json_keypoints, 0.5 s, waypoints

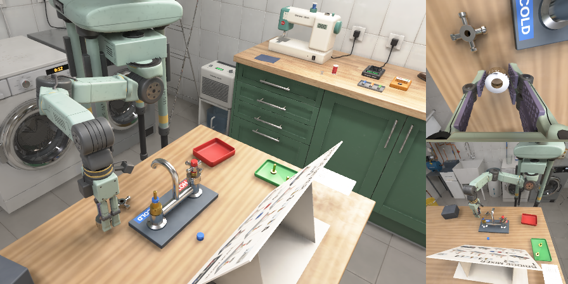R 682 -343 39, 0 -1 -100, 100 10 0, 38. Base. Camera 1291 -498 681, -65 52 -56, 59 80 6
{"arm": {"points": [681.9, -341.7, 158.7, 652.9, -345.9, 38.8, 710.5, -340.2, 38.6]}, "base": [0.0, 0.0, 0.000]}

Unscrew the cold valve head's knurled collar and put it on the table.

{"arm": {"points": [682.1, -341.8, 145.1, 655.5, -345.8, 25.1, 708.4, -340.5, 25.0]}, "base": [-0.1, -0.1, 0.000]}
